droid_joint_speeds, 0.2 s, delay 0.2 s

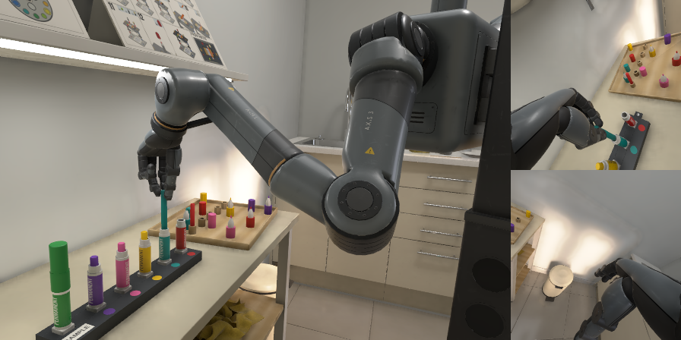R joints 48 146 -79 130 -48 22 159, 380 -424 282, 0 -1 -100, 100 -1 0, 96, tips 17 -13 122, 29 106 123, 6 107 125, -18 107 121. L joints -20 32 27 134 48 -86 -4, 398 436 175, -3 1 -100, -99 11 3, 3, tips 19 -35 125, 24 -54 122, 6 -54 120, -13 -40 67. Torso joints 686. Base. Camera -230 813 358, 69 -70 -18, -71 -71 4

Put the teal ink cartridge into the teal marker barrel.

[0.01, 0.00, -0.01, 0.00, 0.00, 0.00, -0.01, 0.00, 0.000, 0.000, 0.000, 0.000, 0.000, 0.000, 0.000, 0.000, 0.000, 0.000, 0.000, 0.000, 0.00, 0.00, 0.00, 0.00, 0.00, 0.00, 0.00, 1.00, 0.000, 0.000, 0.000, 0.000, 0.000, 0.000, 0.000, 0.000, 0.000, 0.000, 0.000, 0.000, 0.000, 0.000, 0.000, 0.00]
